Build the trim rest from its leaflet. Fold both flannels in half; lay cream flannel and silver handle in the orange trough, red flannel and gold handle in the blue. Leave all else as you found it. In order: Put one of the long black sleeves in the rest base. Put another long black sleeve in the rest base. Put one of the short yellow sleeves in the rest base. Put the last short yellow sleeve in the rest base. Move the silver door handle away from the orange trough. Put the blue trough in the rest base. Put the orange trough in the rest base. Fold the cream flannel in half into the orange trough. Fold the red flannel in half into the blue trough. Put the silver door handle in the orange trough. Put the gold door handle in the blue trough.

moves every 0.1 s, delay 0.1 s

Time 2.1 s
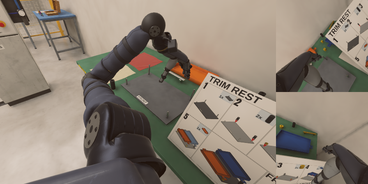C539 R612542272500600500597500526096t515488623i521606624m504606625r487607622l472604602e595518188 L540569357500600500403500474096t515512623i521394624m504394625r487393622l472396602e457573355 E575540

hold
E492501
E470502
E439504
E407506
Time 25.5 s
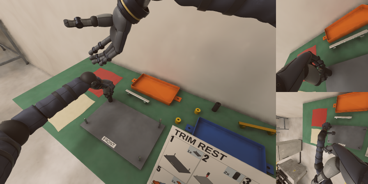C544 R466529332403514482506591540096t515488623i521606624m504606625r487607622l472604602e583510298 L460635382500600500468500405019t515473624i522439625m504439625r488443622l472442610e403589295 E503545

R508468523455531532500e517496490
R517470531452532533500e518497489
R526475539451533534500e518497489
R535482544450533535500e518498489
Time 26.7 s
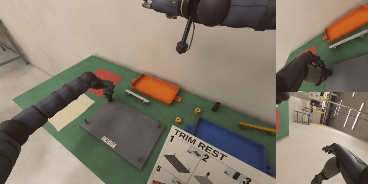C544 R527526381510541591411462526096t515488623i521606624m504606625r487607622l472604602e605507283 L460634382500600500468500405019t515473624i522439625m504440625r488443622l472442610e403589295 E503545

R563543497470538533500e511499488
R558543489473537530500e511500489
R552541482476536526500e510500490 Lt501480494i498511496m501506497
R546538477479535523500e508500490
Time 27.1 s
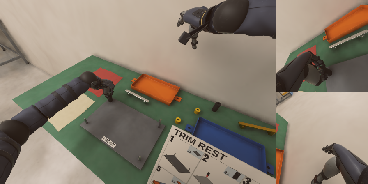C544 R554547377520583553467455583096t515488623i521606624m504606625r487607622l472604602e611507277 L460634382500600500468500405019t515473624i522439625m504439625r488443622l472442610e403589295 E503545

R540535475481533520500e507500491
R533531473483530516500e506501493 Li499510497
R527526473485526513500e505500494
R522522475487523510500e504499494
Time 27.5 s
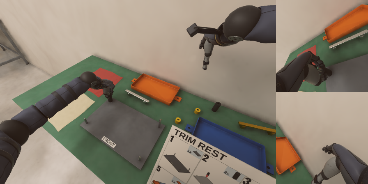C544 R571563364511597520523478595096t515488623i521606624m504606625r487607622l472604602e615508273 L460634382500600500468500405020t515473624i520438625m504439625r488443622l472442610e403589295 E503545

R518518478489520508500e503501496
R513514482492516506500e503501497
R509510486494512504500
R506506490495508502500
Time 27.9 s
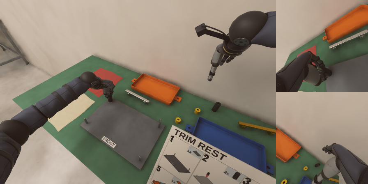C544 R578570354501600504551496586096t515488623i521606624m504606625r487607622l472604602e617509270 L460634382500600500468500405020t515473624i520438625m504439625r488443622l472442610e403589295 E503545

R503503495
R501501499499501500500
hold
hold
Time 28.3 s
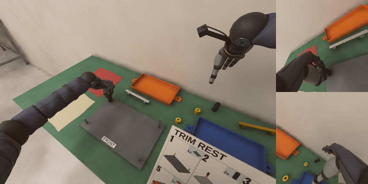C544 R579572351500600500556500583096t515488623i521606624m504606625r487607622l472604602e618509270 L460635382500600500468500405020t515473624i520438625m504439625r488443622l472442610e403589295 E503545

R507510503500502500500t500505501i500495501m500494500r500494500l500496502e505512503 Lt500487497i500507498m501504498
R516522506500506500500t500512501i500488501m500488500r500488500l500491505e511525507 Lt500497500i500502500m500501500
R523531509500509500500i500487501m500488500r500488500e513534509 Lt500501500i500499500m500499500r500499500l500499500
R527535510500510500500t500513500i500488500m500488500r500488500l500494503e511533508 L501498500t500502500i500498500m500498500r500497500l500497500
